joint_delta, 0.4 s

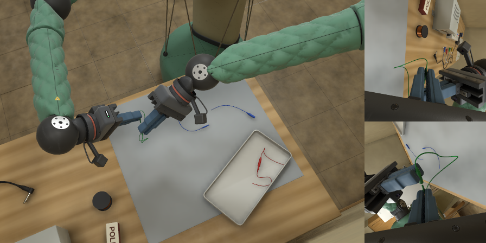R joints 82 6 -69 57 -47 107 15, 820 167 142, -75 42 -51, 34 -42 -84, 3. L joints -55 127 49 118 -137 28 -30, 838 207 141, 76 -40 -51, 34 -42 84, 6. Torso joints 532. Camera 1091 463 914, -37 -21 -90, -48 88 -1

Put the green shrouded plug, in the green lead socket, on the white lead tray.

R501496500493499501497498 L500500500500500500500494
